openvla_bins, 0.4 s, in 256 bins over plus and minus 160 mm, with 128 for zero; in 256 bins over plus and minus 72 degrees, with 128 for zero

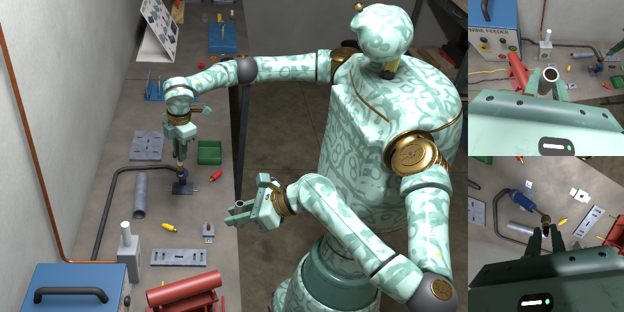R -161 -8 1355, -5 78 62, 62 51 -59, 19. L -3 138 1045, -83 30 48, 23 -59 77, 24. Base. Camera 1067, 5 -78 -62

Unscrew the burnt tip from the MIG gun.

128 128 128 131 89 97 11 128 128 128 128 128 128 33 128 128 128
